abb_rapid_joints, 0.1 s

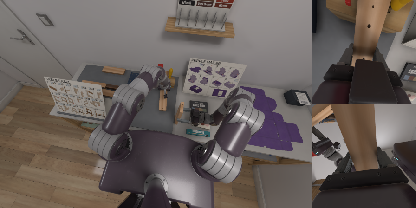R joints 25 70 36 80 -114 -87 -5, 338 -91 185, 1 100 0, -100 1 0, 70. L joints -18 68 22 59 -32 13 53, 589 41 82, 35 1 -94, 8 -100 2, 60. Torso joints 861. Base. Head 10 62. Camera 8 9 918, 46 8 -88, 17 -99 0
T_ROB_R: MoveAbsJ [24.6,70.2,36.0,79.6,-113.6,-87.3,-5.4], vmax, fine, tool0;
T_ROB_R: g_MoveTo 69.7;
T_ROB_L: MoveAbsJ [-18.4,67.9,22.5,59.1,-32.2,13.2,53.4], vmax, fine, tool0;
T_ROB_L: g_MoveTo 59.7;
Set_torso [861.1];
Set_base [0.0,0.0,0.0];
Set_head [9.6,62.1];

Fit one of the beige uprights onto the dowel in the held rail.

T_ROB_R: MoveAbsJ [24.6,70.2,36.0,79.7,-113.6,-87.4,-5.5], vmax, fine, tool0;
T_ROB_R: g_MoveTo 59.5;
T_ROB_L: MoveAbsJ [-18.0,69.8,16.6,61.8,-22.7,16.2,43.6], vmax, fine, tool0;
T_ROB_L: g_MoveTo 49.6;
Set_base [-0.1,0.1,0.0];
Set_head [9.7,62.0];
